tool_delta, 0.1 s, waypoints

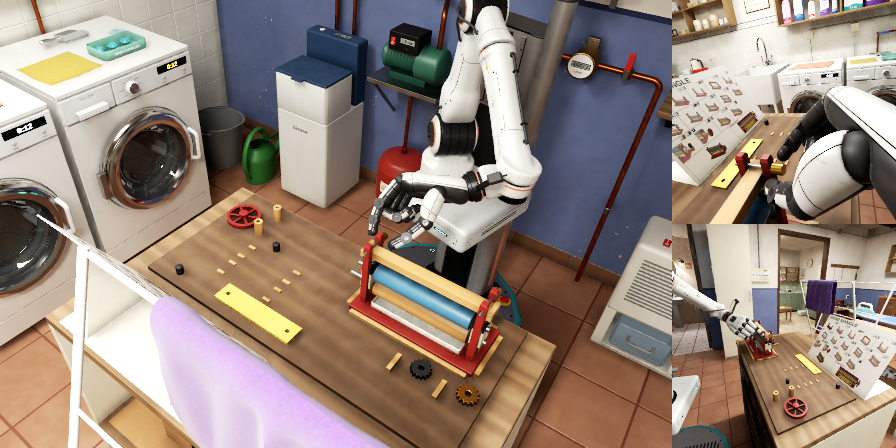R 119 737 857, -59 64 -50, -77 -26 58, 15, tips 21 41 176, 22 92 178, 9 62 101, -14 58 89, -31 56 80. Base. Camera 909, 2 64 77, 100 -2 0

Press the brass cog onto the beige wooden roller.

R500500498500500500501t500500500i500500499m500500504r500500504l501500503 B500501500
